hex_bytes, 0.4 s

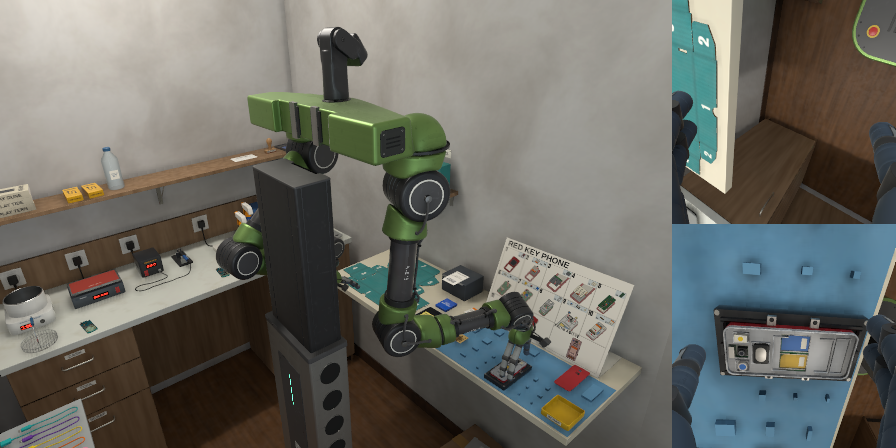R 488 975 1086, -2 100 -1, -70 -2 -72, 122, tips 0 -70 147, 12 69 148, -12 69 148. L -32 921 1381, 33 89 30, -66 45 -60, 126, tips 0 75 145, 12 -74 147, -12 -74 147. Base. Camera 1931, -2 41 91, 100 6 0

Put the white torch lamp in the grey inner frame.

7E48937FF7C38028000008007E97F880080E7F580080D7F5800800800800800800000800800800800800800800800800800800800
